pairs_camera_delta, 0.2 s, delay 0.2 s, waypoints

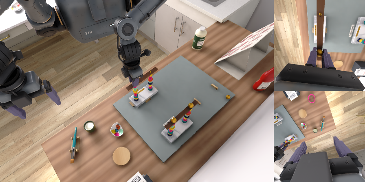R -291 47 540, 6 54 84, -91 38 -18, 94. L -14 -43 847, 5 54 84, 50 71 -48, 21. Base. Camera 894, -6 -54 -84

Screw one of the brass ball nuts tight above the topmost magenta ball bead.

R: position x=+0 y=+0 z=+0 | L: position x=+0 y=-1 z=+0 rotation rx=+2.5 ry=+27.6 rz=+42.9 grip=-21 | base forward=+0 left=+0 turn_left=+0.0
